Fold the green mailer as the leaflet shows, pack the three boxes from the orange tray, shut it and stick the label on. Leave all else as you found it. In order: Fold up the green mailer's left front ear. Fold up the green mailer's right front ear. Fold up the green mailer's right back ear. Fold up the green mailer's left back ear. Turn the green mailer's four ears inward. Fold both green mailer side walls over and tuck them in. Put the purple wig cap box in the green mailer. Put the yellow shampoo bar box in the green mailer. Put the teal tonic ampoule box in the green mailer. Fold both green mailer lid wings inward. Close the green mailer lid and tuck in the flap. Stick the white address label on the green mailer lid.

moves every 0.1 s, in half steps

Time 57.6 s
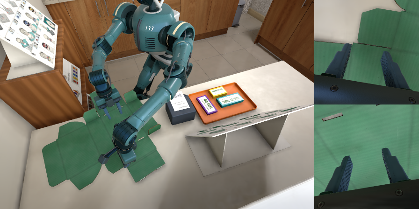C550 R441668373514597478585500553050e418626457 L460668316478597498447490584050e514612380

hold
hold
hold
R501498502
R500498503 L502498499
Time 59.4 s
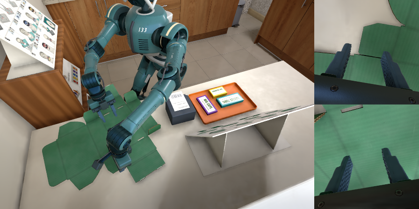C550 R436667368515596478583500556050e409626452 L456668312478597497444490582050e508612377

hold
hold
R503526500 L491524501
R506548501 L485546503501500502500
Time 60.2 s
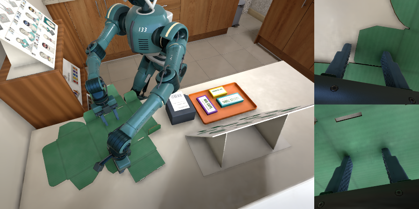C550 R436675368515596477583501556050e409630452 L454676313477597497444490582050e506616377

R500526500
hold
hold
R500526500 L497508502
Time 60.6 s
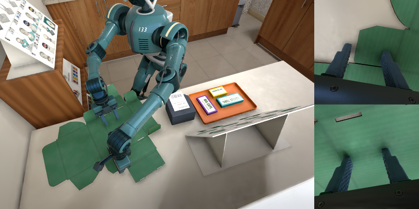C550 R436675368514596478583501556050e409630452 L454676313477597496444490582050e506616377

L495504506
L491504511
L489502513
L493498507
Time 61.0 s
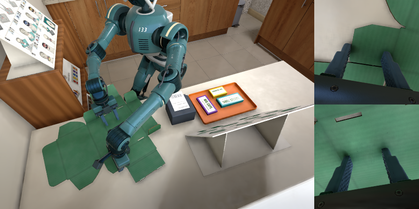C550 R436675368514597478583501556050e409630452 L453676315477597496444490582051e508615377

L495490506
L495484506
L493482507
L489472513
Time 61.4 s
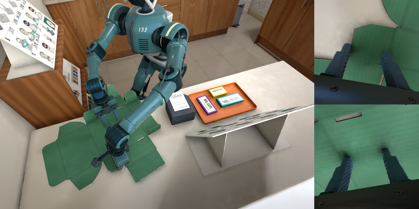C550 R436675368514597478583501556050e409630452 L452672315477597496444491582052e509614377

L485462520
L478458528
L475464535506502501500
L472472540508502504500
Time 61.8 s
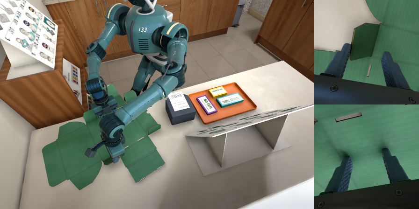C550 R436675368514596478583501556050e409630452 L449662320477597496444490582051e512608377

L470480544512500506500
L465488547517500510500
L464498550523500511500
L464512550526502516500
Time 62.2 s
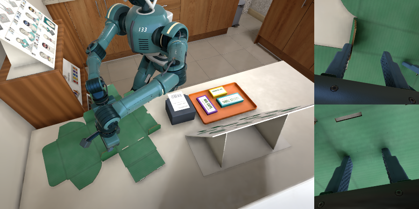C550 R436675368514596477583501556050e409630452 L442657330470595506445478581050e513606377

L466524546530502518500
L473542534531500520500
L480554524528500519500
L491550511520500515500
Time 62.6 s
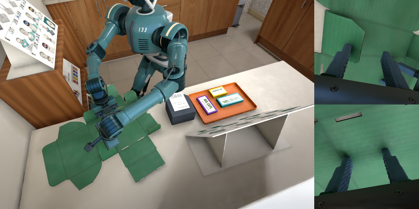C550 R436675368514596478583501556050e409630452 L437665337458587524450455574050e513613377

L497548502514500510500
L497532500509500506500
L499514498
hold
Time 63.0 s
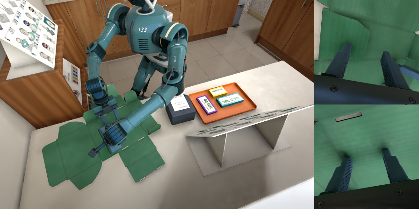C550 R436675368514596478583501556050e409630452 L437670337455585529452450572050e512618376

hold
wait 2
L499506496
hold
L499506496
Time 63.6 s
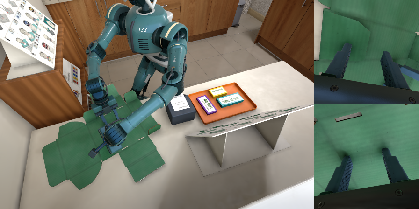C550 R436675368514596478583501556050e409630452 L437670337455585529452450572050e512618376

hold
hold
L505466489495500496500
L511428480489500491500
L516410474481500487500
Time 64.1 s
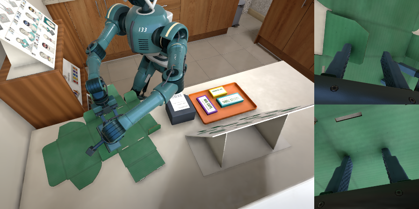C550 R436675368514596478583501556050e409630452 L438662335458587525450454574050e512614377

L522422469478500483500e496440508
R503516500 L547456452481500484500e496460505
R504504502 L574494435486502483500e497486502
R508492504 L590516429488502484500
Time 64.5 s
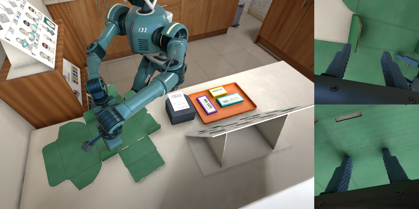C550 R436675368514597478583501556050e409630452 L449652325469594513446471579050e511606378

R510482507502500499500 L590516434488502484500
R513480511503500500500 L592518440491502484500
R518486514505500504500 L595524447494502487500
R522496517506500505500 L596534459497502490500
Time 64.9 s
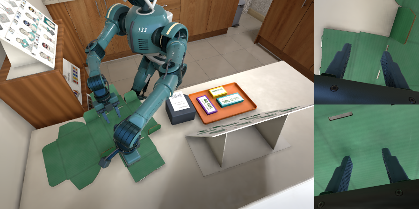C550 R439672371513597481583500556050e409629452 L468656313479598507445482582050e509608378

R522500517506500505500 L595544472501502492500
R522504517507500503500 L579560483504500495500
R522506517507500503500 L564572489
R515516511 L535560495502500499500
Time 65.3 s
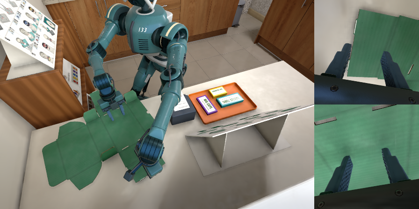C550 R444672374510598485583500556050e411628451 L486668308483598509444483581050e512615377

R505524504 L508540501
R498530501 L493528505
R500528500 L498526504
R500524500 L498518501
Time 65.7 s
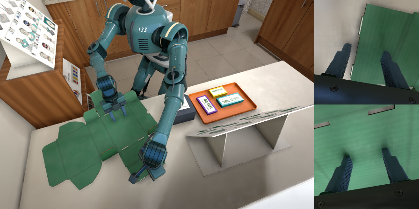C550 R445675375510598485583501556050e411630452 L487675309483598509445483582050e515618376

hold
R500524500
hold
hold
L497502502
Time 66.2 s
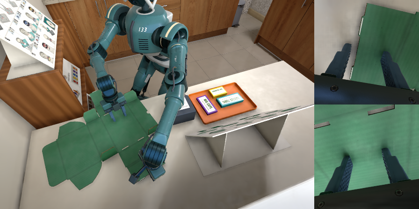C550 R445675375509598485583501556050e411630452 L487676309483598509445483582050e515618376

L493502507
L494502509
L493502507
L495496506499500498500
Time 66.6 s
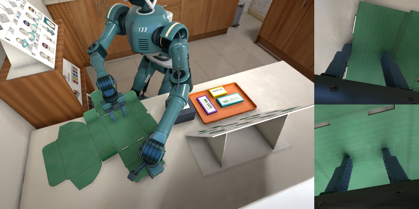C550 R445676375509598485583501556050e411630452 L485675311484598508444484582051e520617376

L495490503
L496488505499500498500
L495486506499500498500
L491478511495500496500
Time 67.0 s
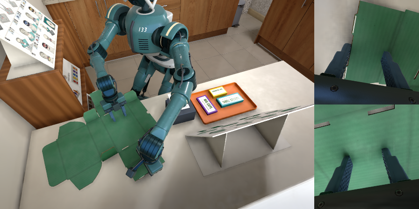C550 R445676375509598485583501556050e411630452 L485672312485599505444487582051e523614376

L487468516494502495500
L483466522495502496500
L480470527498500497500
L476472532e517474507
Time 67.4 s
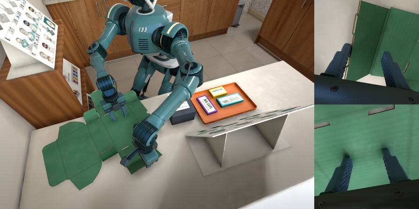C550 R445676375509598485583501556050e411630452 L482664316489599500444494583051e530609377

L475480535502500499500
L475496535498500497500
L478512531494500495500
L482526523485500489500
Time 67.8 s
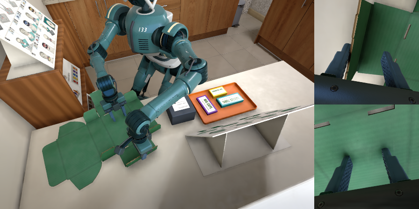C550 R445675375509598485583501556050e411630452 L478663323492600496444499583051e533605379

L486534515478500483500
L490536510476500483500
L493538507473500482500
L496538505472500481500
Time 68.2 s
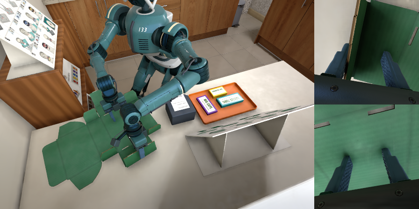C550 R445675375509598485583501556050e411630452 L476671325506597476445523580051e534605379

L497530502478500483500
L505498489505500504500
L514462475532500521500
L520438469541500527500
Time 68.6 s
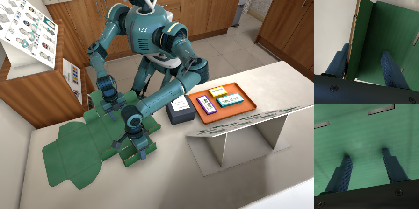C550 R445676375509598485583501556050e411630452 L478667323501599484444514582050e534605379

L517430476535502525500
L521428492527502520500
L526434509520500515500
L519458509513500508500
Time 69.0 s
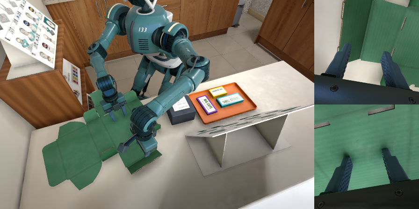C550 R445675375509598485583501556050e411630452 L482652322487599503444490582050e535604379

hold
hold
hold
hold
hold
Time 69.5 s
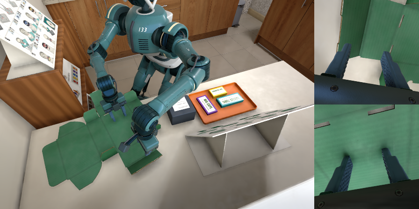C550 R445675375509598485583501556050e411630452 L483652322487599504445490583050e535603379

L513502535505500497460e533490511
L528502574508500494460
L535500591510500493460
L536504589510502493465
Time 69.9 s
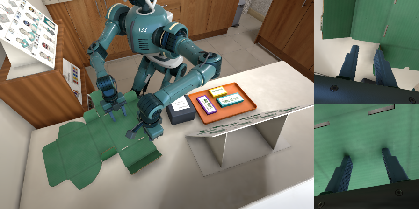C550 R445675375509598485583501556050e411630452 L488651337491599509444488582022e546602383

L543504585
L551506582506500498500
L556510578
L554518569
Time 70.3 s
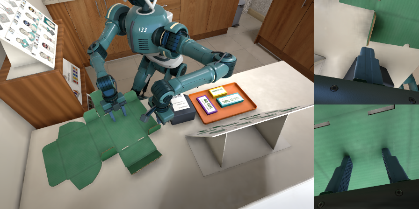C550 R445675375509598485583501556050e411630452 L499653355492599511444486582000e562608390

L543544550
L529568531
L511568512
L500554500
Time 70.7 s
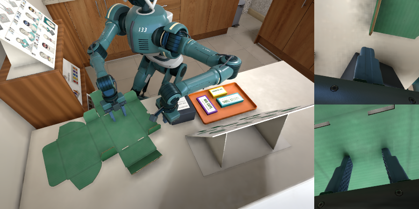C550 R445675375509598485583501556050e411630452 L504665361492599512444486582000e570614396

L495546496
L497542495
L498528497
hold
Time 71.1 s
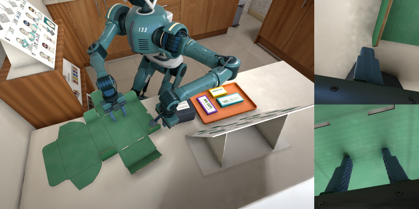C550 R445675375509598485583501556050e411630452 L503672360492599512444486582000e570615395

hold
hold
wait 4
L489488491
L480474485
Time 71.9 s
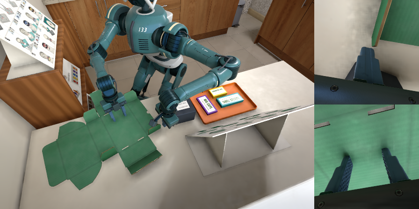C550 R445675375509598485583501556050e411630452 L503671360492599512444486582000e569615395

L477466482e481476487
L480466482
L477466482
L472472481
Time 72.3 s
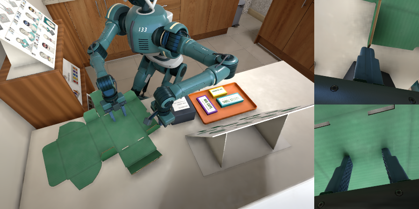C550 R445675375509598485583501556050e411630452 L499663357493599512444486582000e565610391

L467474477
L465480475
L464486474
L463490472
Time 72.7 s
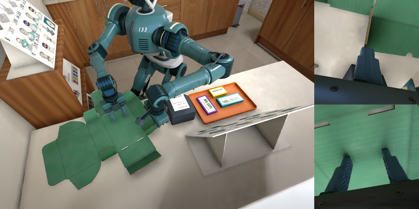C550 R444675374509598485583501556050e411630452 L492657353493599512444486582000e558606388

L460496472498500501500
L459500470
L460506472
L462512471
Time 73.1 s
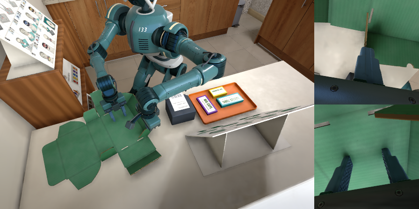C550 R444675374509598485583501556050e411630452 L484655348493599512444486582000e549604384

L462518471
L463522472
L464528474
L465526475
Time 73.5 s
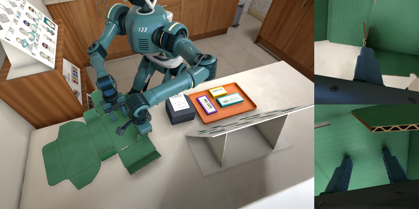C550 R444675374509598485583501556050e411630452 L476657342492599511444486582000e540603381

L457500474496498508500
L445470471489498515500e473484497
L432464460485496523500e474484499
L424480448482494527500
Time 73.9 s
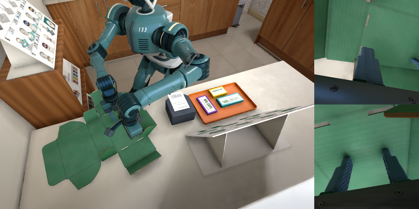C550 R444675374509598485583501556050e411630452 L465653336482598505444486582000e534601380

L414496438484496526500
L410502436485496520500
L405504435487496519500
L406508437487498519500
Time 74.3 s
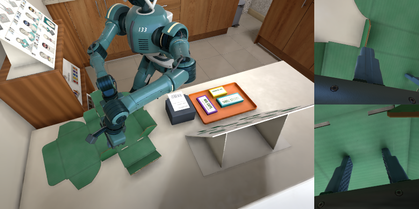C550 R444675374509598485583501556050e411630452 L446652323466594493444486582000e519603378

L415528443489498515500
L428550450491498511500
L454578466496498508500
L478594483
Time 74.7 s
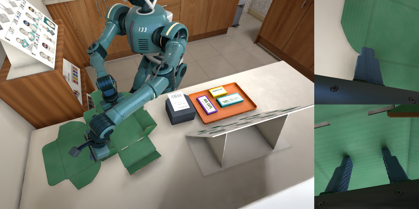C550 R444675374509598485583501556050e411630452 L431661314458590487444486582000e502612378

L494568492
hold
L500504497
hold
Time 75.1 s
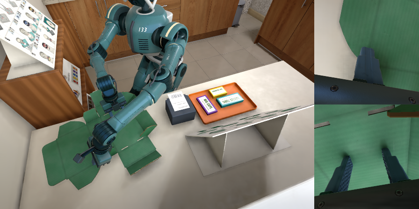C550 R444675374509598485583501556050e411630452 L431669313458590487444486582000e500616379

hold
L503504505
L508502511500502500500
L515490514
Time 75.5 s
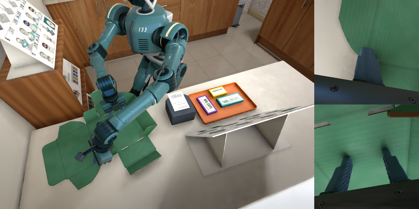C550 R444675374509598485583501556050e411630452 L432669315458590487445486582000e503615378

L519478513
L524472513500500500500
L525472514
L528474515500500503500
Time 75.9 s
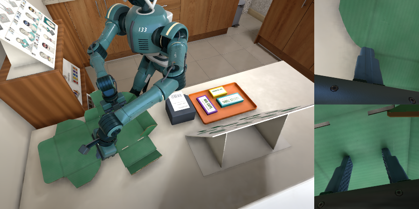C550 R445675375510598485583501556050e411630452 L436662318457589486445486582000e513611377

L529478516498500504500e554476501
L532482517498500504500
L534488520500500503500
L536494519500498503500
